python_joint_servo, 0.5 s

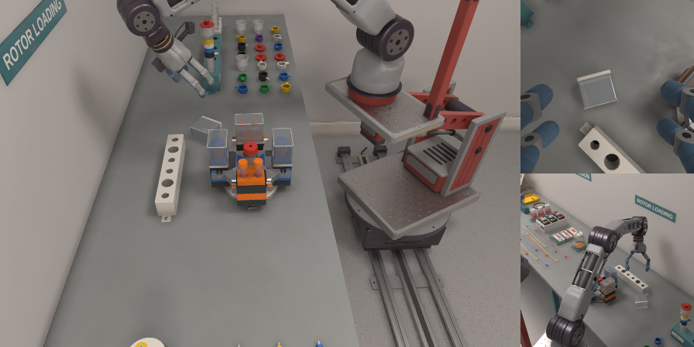R joints 3 45 67 -12 96 -110, 870 -84 232, -46 -19 -87, -33 94 -3, 90, tips 18 -53 146, 18 53 147, -18 53 147, -18 -53 147. Torso joints 376. Base. Camera 1157 858 785, -34 -65 -68, -89 46 0
arm.servo_j([0.055, 0.781, 1.161, -0.213, 1.672, -1.920])
arm.gripper.move(0.090)
arm.move_thumb(0.018, -0.053, 0.146)
arm.move_index(0.018, 0.053, 0.147)
arm.move_middle(-0.018, 0.053, 0.147)
arm.move_ring(-0.018, -0.053, 0.147)
torso.move(0.376)
base.move(0.000, 0.000, 0.000)

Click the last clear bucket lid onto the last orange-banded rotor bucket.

arm.servo_j([0.016, 0.952, 1.108, -0.368, 1.687, -2.077])
